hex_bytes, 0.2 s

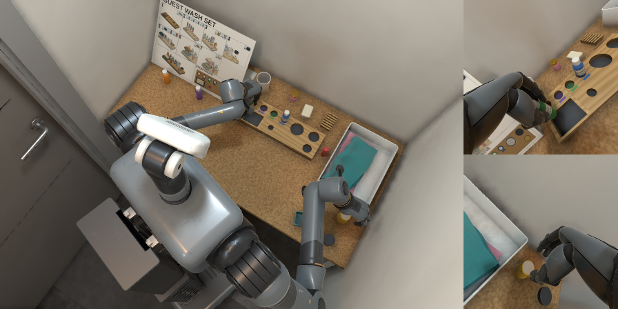R 411 1302 291, -1 100 0, 93 0 -37, 42, tips 17 18 124, 26 76 125, 6 76 124, -15 76 121. L 77 1305 721, -1 100 0, -66 -1 -76, 20, tips 17 -27 123, 25 -61 124, 6 -65 125, -13 -57 121. Base. Camera 1408, 0 93 36, 100 0 0

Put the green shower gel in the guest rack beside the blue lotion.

80080080080080080091080080080080080080080080080080080080093572B7FB80B80C8B8F33800800800800800800800800800800800800800800800
